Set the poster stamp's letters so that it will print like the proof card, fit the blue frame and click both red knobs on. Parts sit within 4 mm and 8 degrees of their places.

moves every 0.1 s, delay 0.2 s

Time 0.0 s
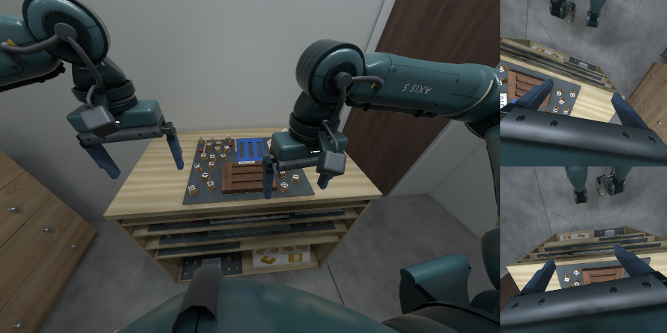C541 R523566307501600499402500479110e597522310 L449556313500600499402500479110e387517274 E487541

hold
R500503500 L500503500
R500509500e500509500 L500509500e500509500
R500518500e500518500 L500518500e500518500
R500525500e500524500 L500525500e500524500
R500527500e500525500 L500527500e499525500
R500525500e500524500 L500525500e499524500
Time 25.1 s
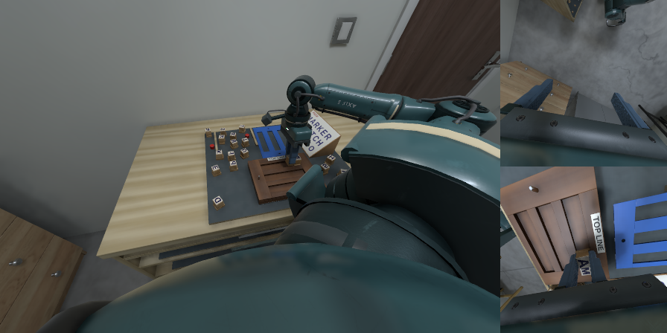C545 R533595351502599487480513597021e597543322 L367574210500600500548500412110e398535142 E454546

R502504500509500502500
R503503501505500501500
R502502501
hold
hold
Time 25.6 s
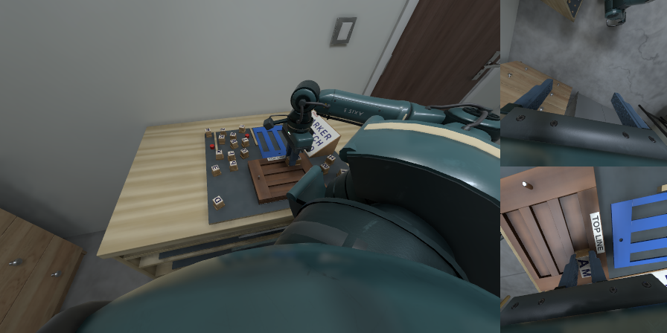C545 R533597351500600499479501598021e600545318 L367574210500600500548500412110e397535142 E454546

R501501501500500500510
hold
hold
hold
hold
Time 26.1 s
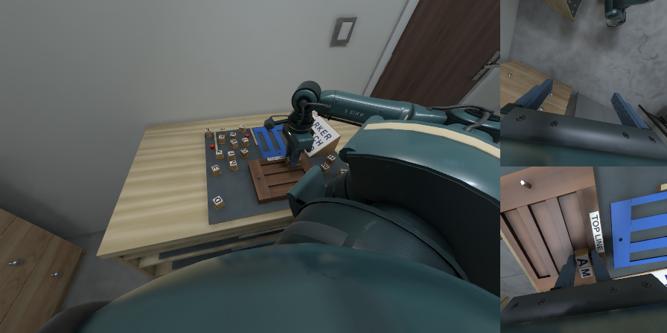C545 R534597351500600500479500598031e600545317 L367574210500600500548500412110e397535142 E454546

hold
R500496500500500500505
R500492500
R500485500
R498481501
R490485508500502500500
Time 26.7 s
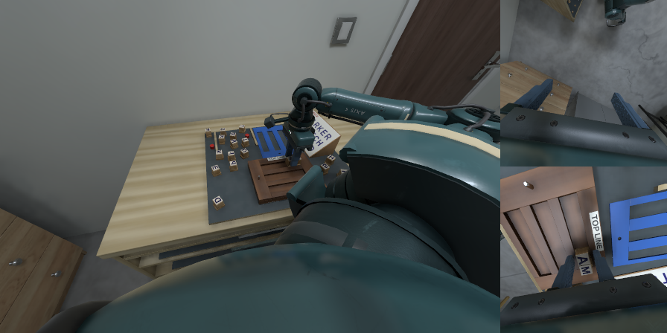C545 R534596351500600500479500598036e600545317 L367574210500600500548500412110e397535142 E454546

R480492516500505500500
R467497527500507500500
R457499535500509500500
R451500539500510500500
R449500540500511500500
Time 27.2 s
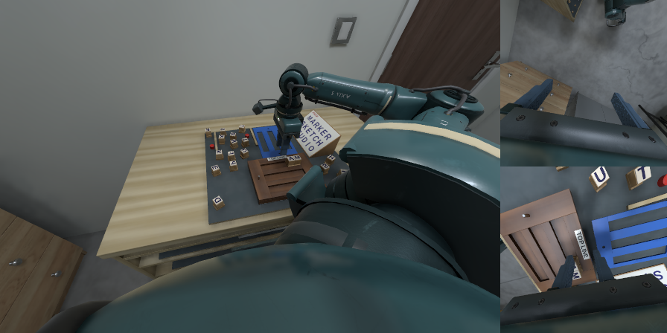C545 R524590360500600500487500599036e594541327 L367574210500600500548500412110e397535142 E454546

R449500540501511500500e447479533
R449500540501511501500
R450500541501511501500
R452504538500510501500
R461508531501508500500
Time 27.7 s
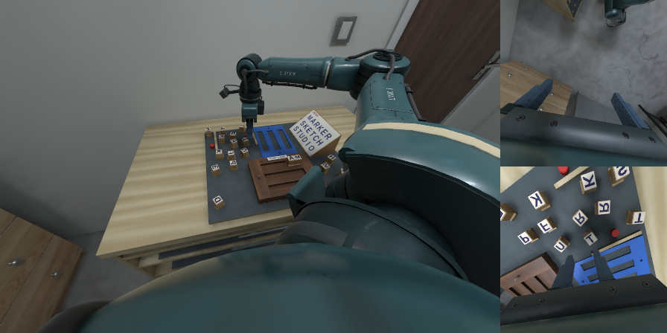C545 R500589379500600500505500600036e567529346 L367573210500600500548500412110e397535142 E454546

R473511522501506500500
R486509513
R495506506
hold
hold
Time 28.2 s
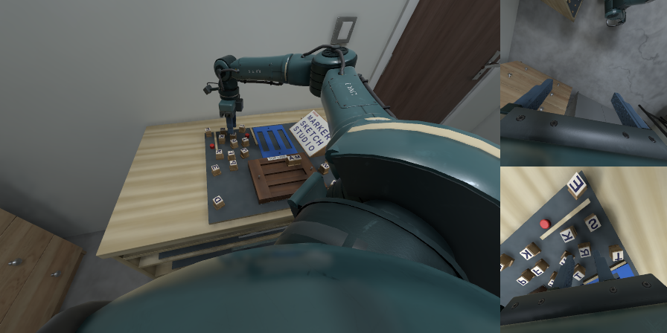C545 R482593393500600500518500598036e544528352 L367573210500600500548500412110e397535142 E454546

R500500500
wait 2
R501507500500501500500
R501514501
R501518501
R500516501
R500512500
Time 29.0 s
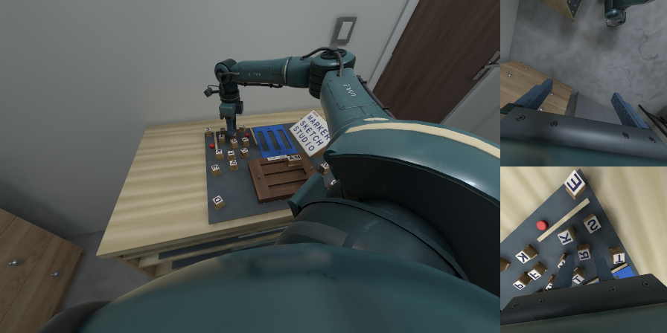C545 R483597394500600500518500598036e544530353 L367573210500600500548500412110e397535142 E454546

R500508500
hold
hold
R500500500500500500464
hold
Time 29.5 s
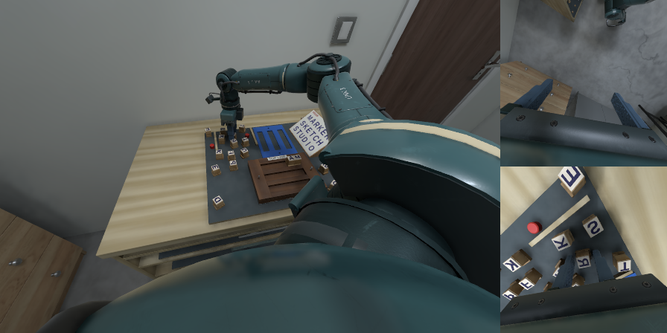C545 R483602394500600500518500598036e543532353 L367573210500600500548500412110e397535142 E454546

hold
hold
hold
hold
hold
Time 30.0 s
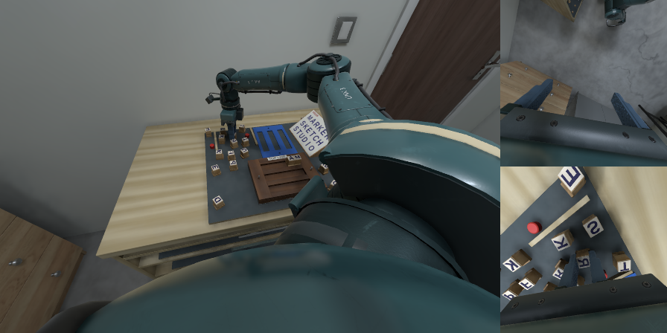C545 R483602394500600500518500598021e543532353 L367573210500600500548500412110e397535142 E454546

hold
R500497500
R501492500
R501482500
R502475498
R507476492500498500500
R515482485499496500500
R527491475498493500500e536496492
